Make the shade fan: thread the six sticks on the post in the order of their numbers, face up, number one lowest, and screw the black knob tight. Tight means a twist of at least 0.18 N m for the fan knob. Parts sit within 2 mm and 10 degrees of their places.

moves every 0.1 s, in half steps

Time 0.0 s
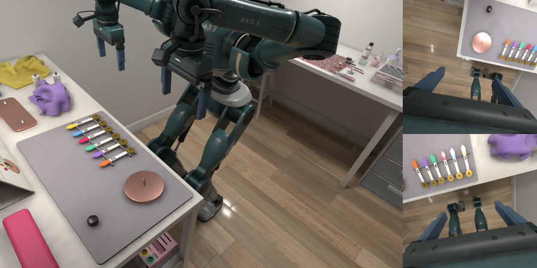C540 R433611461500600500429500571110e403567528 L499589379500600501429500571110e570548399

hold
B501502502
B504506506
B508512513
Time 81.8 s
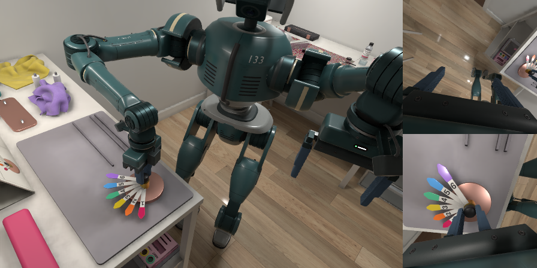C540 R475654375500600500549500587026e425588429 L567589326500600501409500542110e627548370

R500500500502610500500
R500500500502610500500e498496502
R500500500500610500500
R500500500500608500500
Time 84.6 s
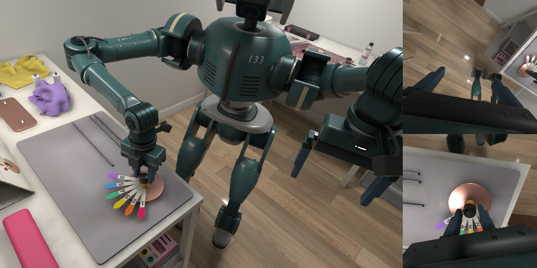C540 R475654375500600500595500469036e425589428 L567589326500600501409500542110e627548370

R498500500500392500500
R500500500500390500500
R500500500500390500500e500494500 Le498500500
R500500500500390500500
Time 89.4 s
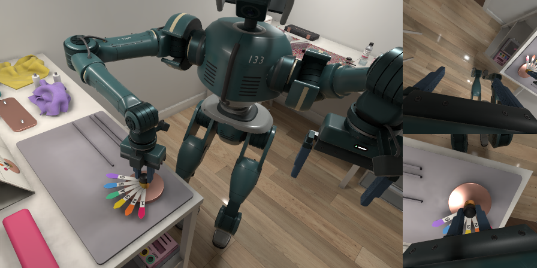C540 R475654375500600500591501460027e425589428 L567589326500600501409500542110e627548370

R500498500500610500500
R500498500500610500500
R500498500500610500500e498498500
R500498500500610500500
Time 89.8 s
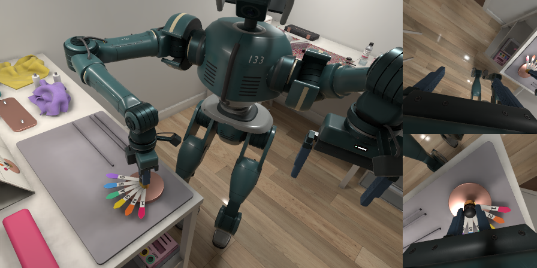C540 R475654375500600500545500411027e425590428 L567589326500600501409500542110e627548370

R500498500500610500500
R500498500500610500500
R500498500500602500510e500498498
R500498500500566500509
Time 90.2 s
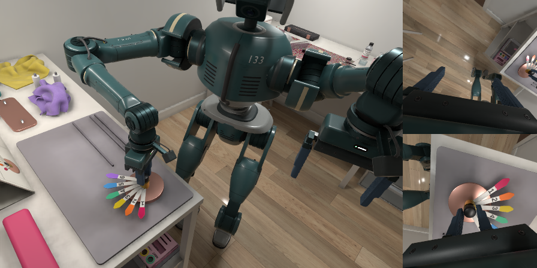C540 R475654374499600500464500407034e425590428 L567589326500600501409500542110e627548370

hold
hold
R500502500500492500500
R500500500500456500500
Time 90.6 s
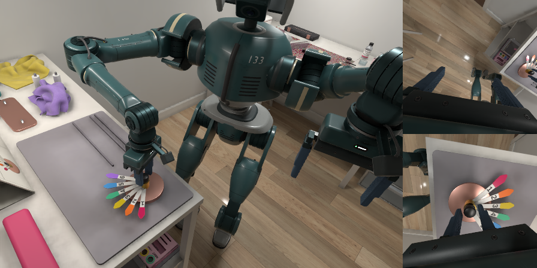C540 R475654374500600500464500407036e425589428 L567589326500600501409500542110e627548370

R500500500500416500500
R500500500500396500500
R500500500500392500500e498496500
R500500500500390500500
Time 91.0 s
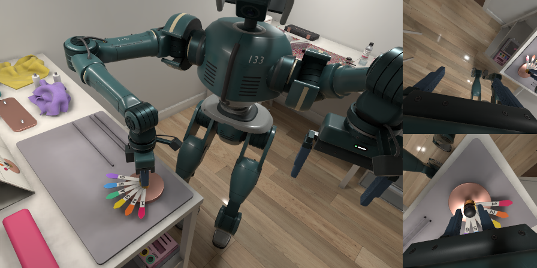C540 R475654374500600500536500407036e425589428 L567589326500600501409500542110e627548370

R500500500500390500500
R500502502500390500500
R498500500500390500500e496496503
R498500500500390500500
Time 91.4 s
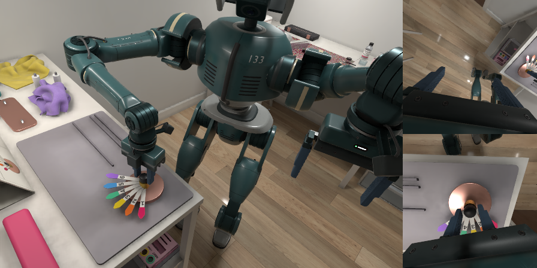C540 R475654375500600500592500460036e425589428 L567589326500600501409500542110e627548370

R500500500500392500500
R500500500500392500500
R500500500500390500500e498494502 Le498500500
R500500500500390500500
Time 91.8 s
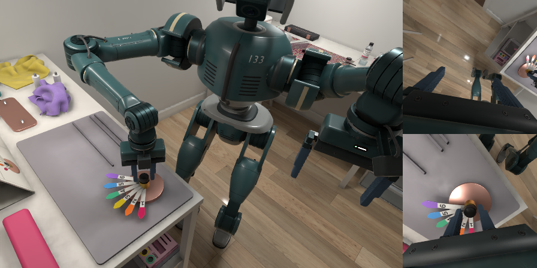C540 R475654375499600500593500536036e425589428 L567589326500600501409500542110e627548370

R500500500500390500500
R500498500500390498500
R498500500500392498500
R498500500498392500500e498494502
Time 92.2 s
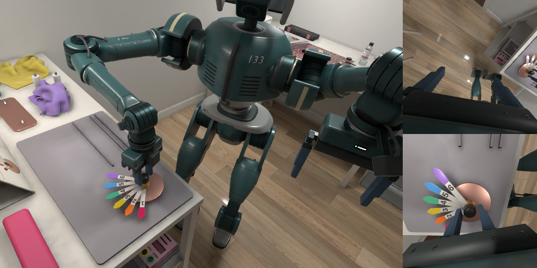C540 R475654375500600500541500591036e425589429 L567589326500600501409500542110e627548370

R500500498498390500500
R500500498500390500500
R502500500500390500500
R500500500500390500500
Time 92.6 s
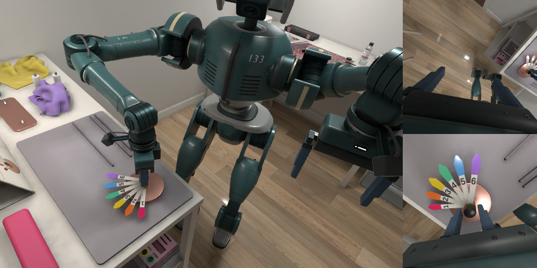C540 R475654374500600500464500593036e425588428 L567589326500600501409500542110e628547370

R500500500500390500500
R500500500500392500500
R500500500500392500500e502494500
R500500500500390500500
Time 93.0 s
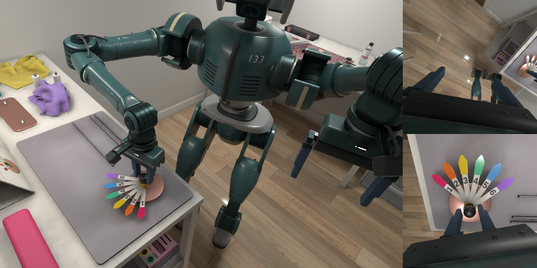C540 R475654375500600500413500549036e425588428 L567589326500600501409500542110e627548370

R500500500500390500500
R502500500500390500500
R500500500498398500500
R500500500498434500500
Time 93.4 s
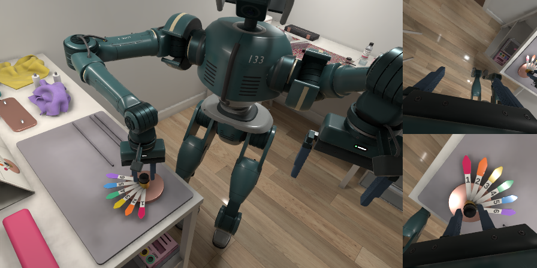C540 R475654374500600500405500468036e425588428 L567589326500600501409500542110e627548370

R500500500
hold
R500500500500500500464
hold
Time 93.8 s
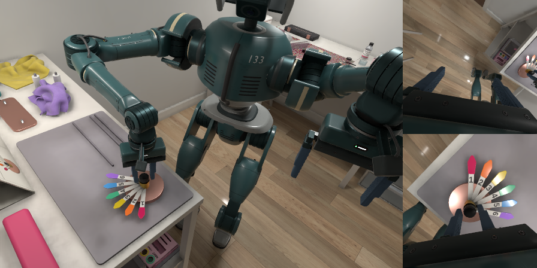C540 R475654374500600500407500464035e425588429 L567589326500600501409500542110e627548370

hold
hold
hold
hold
R500500498502546500500e500494500
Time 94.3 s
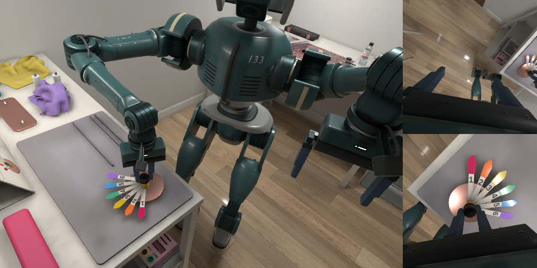C540 R475654375500600500406500466026e425588429 L567589326500600501409500542110e627548370

R500500498502590500500
R500500498500612500500
R498500498500614500500
R498500498500614500500
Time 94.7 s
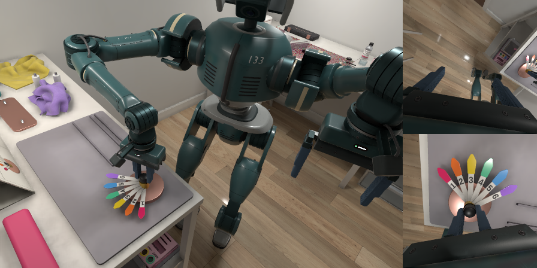C540 R475654375500600500410500543026e425588428 L567589326500600501409500542110e627548370

R498502498500614500500
R498502498500614500500e498496502
R498502500500612500500
R498502500500612500500
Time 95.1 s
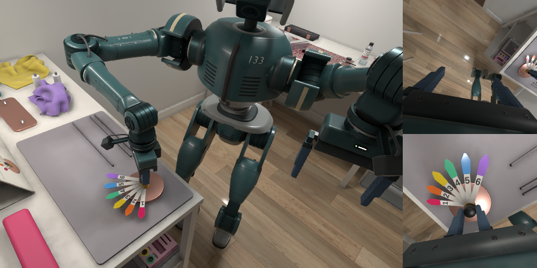C540 R475654375500600500468500595026e425588428 L567589326500600501409500542110e627548370

R498502500500614500500
R498502500500614500500
R498502500500614500500
R498502500502614500500
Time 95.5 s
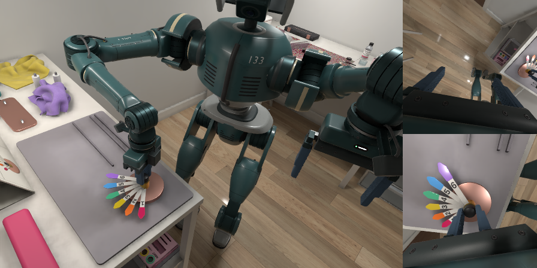C540 R475654375500600500548500588026e425589429 L567589326500600501409500542110e627548370

R498502500502612500500e500496500
R498504500502612500500
R498504500500614500500
R498504500502614500500
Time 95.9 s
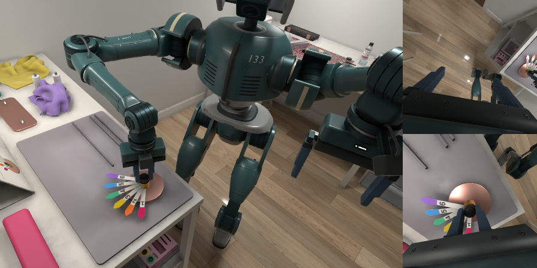C540 R475654375500600500593500536026e425589429 L567589326500600501409500542110e627548370

R498504500502614500500
R500504500502614500500
R500504500500612500500e500500498
R500504500502612500500
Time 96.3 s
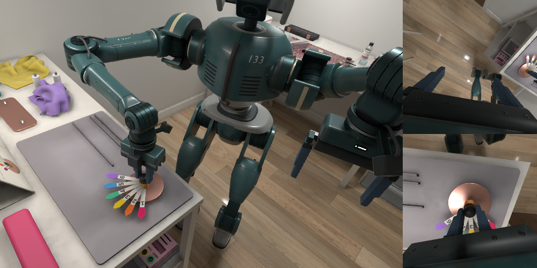C540 R475654375500600500586500449026e425589429 L567589326500600501409500542110e627548370

R500504500502614500500
R500504500502614500500
R500504500500614500500
R500504500500614500500e498496500
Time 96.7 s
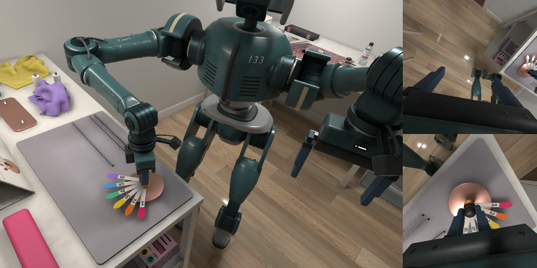C540 R475654374500600500522500403025e425590429 L567589326500600501409500542110e627548370

R500504500500610500500
R502504500500586500500
R502504500500558500500
R502504500500530500500
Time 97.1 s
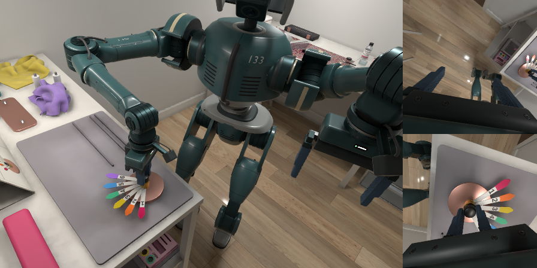C540 R475654375499600500470500405027e425590428 L567589326500600501409500542110e627548370

hold
hold
R500504500502502498510
R500504500502502498509
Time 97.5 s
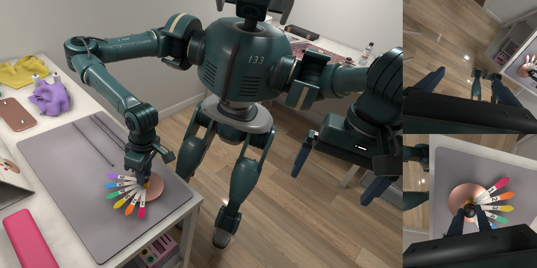C540 R475655375500600500468500405032e425590428 L567589326500600501409500542110e627548370

hold
hold
R502496500500500500534
R502478500
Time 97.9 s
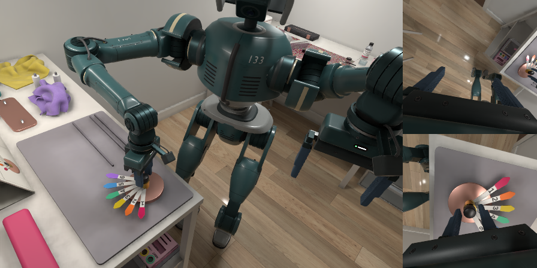C540 R475654375500600501467501405043e425590428 L567589326500600501409500542110e627548370

R502456502
R505434505
R508418511
R515414518
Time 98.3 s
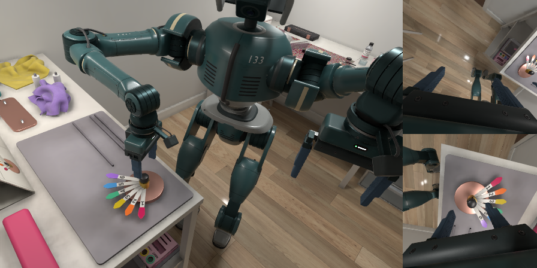C540 R477640376500600500467500405070e425584429 L567589326500600501409500542110e627548370

R520420523
R520436523500500502500
R515454518
R510478509
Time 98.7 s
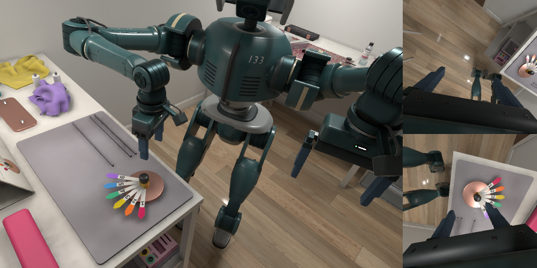C540 R480628380499600500467500406070e425578430 L567589326500600501409500542110e627548370

hold
R500500500
hold
hold
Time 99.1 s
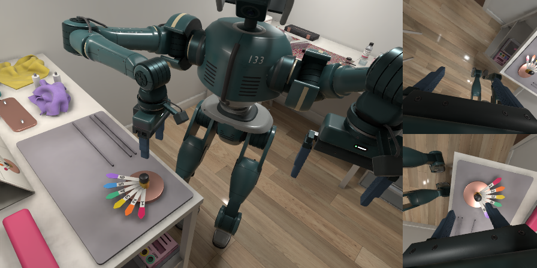C540 R481627380499600500467500405070e425577429 L567589326500600501409500542110e627548370

hold
hold
hold
hold
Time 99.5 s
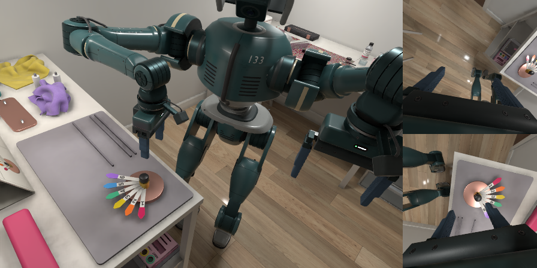C540 R481627380499600500467500405070e425577429 L567589326500600501409500542110e627548370

done
